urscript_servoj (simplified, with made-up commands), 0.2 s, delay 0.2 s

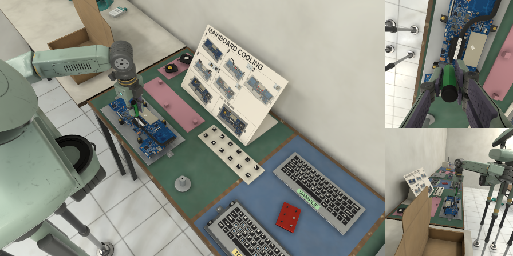R joints -102 111 69 130 61 91 -137, 508 166 154, 0 0 -100, 97 25 0, 20. Torso joints 616. Base. Camera 227 -493 974, 38 45 -81, 76 -65 0
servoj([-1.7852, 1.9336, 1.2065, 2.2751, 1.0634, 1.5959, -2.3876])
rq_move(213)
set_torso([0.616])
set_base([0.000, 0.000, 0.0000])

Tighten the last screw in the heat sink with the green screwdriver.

servoj([-1.7790, 1.9211, 1.2002, 2.2891, 1.0687, 1.6025, -2.6674])
rq_move(255)
set_base([0.000, 0.000, -0.0001])
